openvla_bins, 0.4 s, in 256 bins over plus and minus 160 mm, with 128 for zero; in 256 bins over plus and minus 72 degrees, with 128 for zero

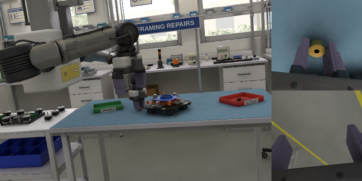R -16 -11 948, 12 98 18, 62 -21 75, 94. L 21 95 1666, 11 98 17, 78 -20 59, 27. Base. Camera 412, -12 -98 -18

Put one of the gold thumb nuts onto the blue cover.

128 128 128 128 128 128 255 128 125 127 128 128 128 0 128 128 128
